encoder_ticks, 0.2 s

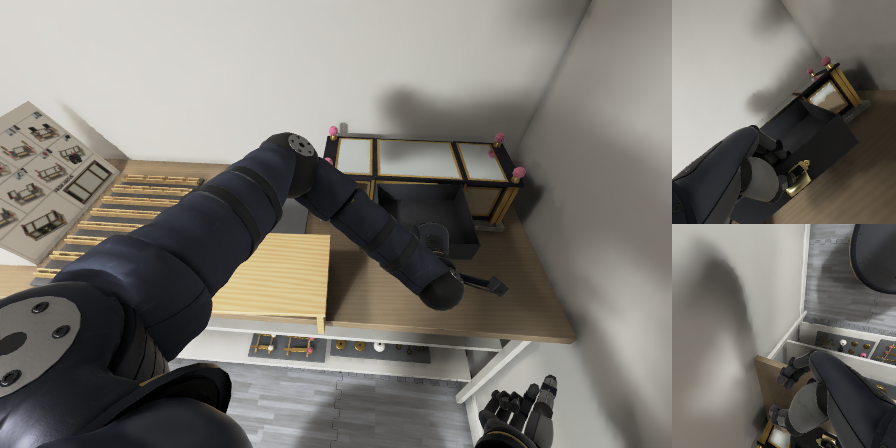R joints 4 25 -60 137 -38 -100 -124, 399 -139 175, 99 -16 3, 0 -14 -99, 30, tips 15 24 124, 24 69 125, 6 69 125, -10 40 66, -21 39 59. L joints 83 18 -121 96 17 -91 125, 611 114 124, 44 21 -87, -80 -34 -49, 1, tips 16 -37 124, 25 -54 125, 6 -51 125, -10 -43 56, -22 -42 51. Torso joints 759. Base. Head 34 46. Camera 117 45 671, 58 38 -72, 55 -83 0
2097,2329,1365,3602,1613,906,637,30,15,24,124,24,69,125,6,69,125,-10,40,66,-21,39,59,2991,2248,672,3140,2244,1007,3467,1,16,-37,124,25,-54,125,6,-51,125,-10,-43,56,-22,-42,51,759,0,0,2048,2430,2573

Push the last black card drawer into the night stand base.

2096,2329,1365,3603,1613,906,638,30,15,24,124,24,69,125,6,69,125,-10,40,66,-21,39,59,2988,2241,675,3127,2244,1010,3464,0,18,-66,110,22,-44,121,3,-29,109,-11,-43,55,-21,-41,52,759,0,0,2048,2428,2573
